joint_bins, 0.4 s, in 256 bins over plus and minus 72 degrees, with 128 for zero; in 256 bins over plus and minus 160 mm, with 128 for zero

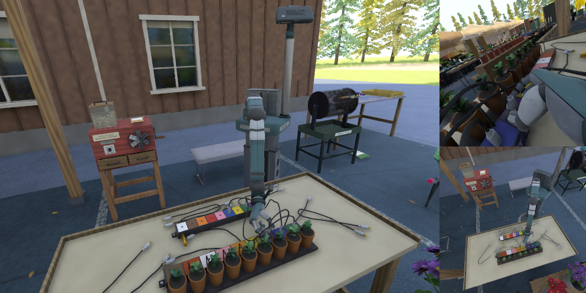R joints -28 86 68 -42 72, 707 380 58, 33 82 -47, 93 -37 0, 2, tips 17 33 107, 19 56 110, 7 45 62. Torso joints 792. Base. Camera 1363 613 712, -76 -53 -37, -55 83 -5

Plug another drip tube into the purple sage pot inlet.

128 129 127 128 128 1 128 133 124 129 124 124 128 128 128 128 128 128 128
